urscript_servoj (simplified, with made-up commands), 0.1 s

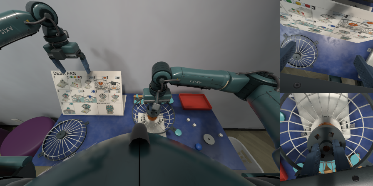R joints 77 30 -84 117 -100 94 83, 364 -71 991, -1 0 -100, -3 100 0, 24. L joints 103 54 -90 90 -82 101 -144, 490 309 1126, -1 1 -100, -1 -100 -1, 110. Torso joints 462. Base. Head 0 48. Camera 108 0 1388, 67 0 -74, 0 -100 0
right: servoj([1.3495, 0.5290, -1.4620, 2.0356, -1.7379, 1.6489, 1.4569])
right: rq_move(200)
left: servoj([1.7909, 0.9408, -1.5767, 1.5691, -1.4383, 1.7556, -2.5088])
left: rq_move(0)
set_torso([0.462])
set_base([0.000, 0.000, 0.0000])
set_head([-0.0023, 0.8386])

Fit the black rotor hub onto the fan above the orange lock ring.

right: servoj([1.3404, 0.5299, -1.4690, 2.0338, -1.7507, 1.6408, 1.4548])
right: rq_move(254)
set_base([0.000, 0.000, 0.0002])
